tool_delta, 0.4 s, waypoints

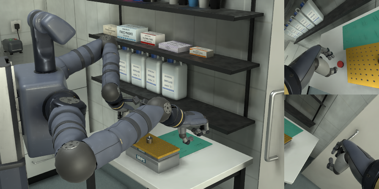R 161 567 1185, 27 94 21, 75 -34 56, 6, tips 18 32 106, 18 62 108, 7 43 74, -10 40 66, -21 39 59. L -73 706 1593, 0 100 0, -42 0 -91, 34, tips 15 -22 124, 23 -71 125, 6 -72 126, -10 -40 66, -21 -39 59. Camera 1589, -1 33 94, 100 2 0

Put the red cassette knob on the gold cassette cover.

R499500500500500500501t500499501i501500501m500500500r500500500l500500500 L489495522500499499499t499501500i500500500m500500500r500500500l500500500
